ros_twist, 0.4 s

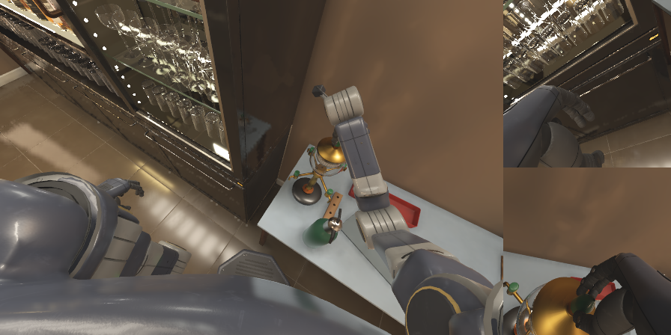R 544 -192 443, 1 0 -100, 65 -76 1, 17, tips 15 29 124, 24 61 125, 6 62 125, -10 43 56, -22 41 51. L 233 462 325, 0 0 -100, -98 20 0, 41, tips 15 -19 124, 24 -75 126, 6 -74 126, -10 -40 66, -21 -39 59. Base. Head 12 60. Camera 98 16 936, 49 10 -86, 21 -98 0

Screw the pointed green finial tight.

right_twist: {linear: {x: 0.002, y: -0.001, z: 0.012}, angular: {x: 0.00, y: 0.00, z: 0.00}}
right_gripper: {position: 0.004}
right_thumb: {thumb_x: -0.006, thumb_y: -0.056, thumb_z: 0.019}
right_index: {index_x: 0.006, index_y: 0.029, index_z: 0.011}
right_middle: {middle_x: 0.001, middle_y: 0.027, middle_z: 0.011}
right_ring: {ring_x: 0.000, ring_y: 0.000, ring_z: 0.000}
right_little: {little_x: 0.000, little_y: 0.000, little_z: 0.000}
left_twist: {linear: {x: -0.001, y: -0.001, z: 0.000}, angular: {x: 0.00, y: 0.00, z: 0.00}}
left_gripper: {position: 0.041}
left_thumb: {thumb_x: 0.000, thumb_y: 0.000, thumb_z: 0.000}
left_index: {index_x: 0.000, index_y: 0.000, index_z: 0.000}
left_middle: {middle_x: 0.000, middle_y: 0.000, middle_z: 0.000}
left_ring: {ring_x: 0.000, ring_y: 0.000, ring_z: 0.000}
left_little: {little_x: 0.000, little_y: 0.000, little_z: 0.000}
cmd_vel: {linear: {x: 0.000, y: 0.000}, angular: {z: 0.000}}
head: {pan: 0.00, tilt: 0.00}
